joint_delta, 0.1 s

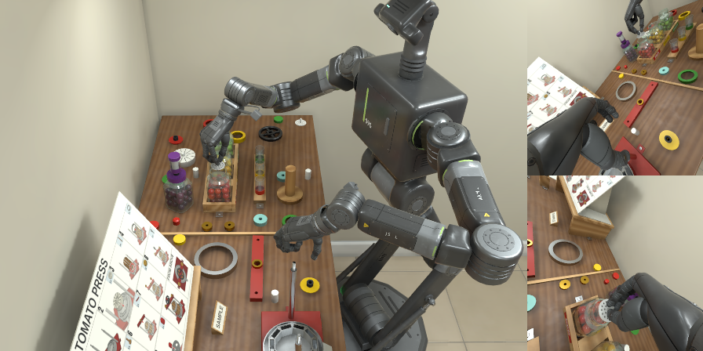R joints 33 42 -22 115 47 -87 17, 469 -233 176, 0 0 -100, 94 34 0, 0, tips 15 38 124, 24 54 126, 7 54 125, -10 41 62, -22 40 56. L joints 76 73 -77 123 84 -55 4, 398 231 206, 0 -1 -100, -70 72 0, 60, tips 15 -9 124, 24 -85 125, 6 -85 125, -10 -40 66, -21 -39 59. Torso joints 386. Base. Camera 811 1061 1191, -28 -73 -63, -94 35 0

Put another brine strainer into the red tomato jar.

R494496494493490515493499t500502499i500498499m500499500r500500501l500500500 L500500500500501500500499t500500500i500499500m500500500r500500500l501500500 B500500500
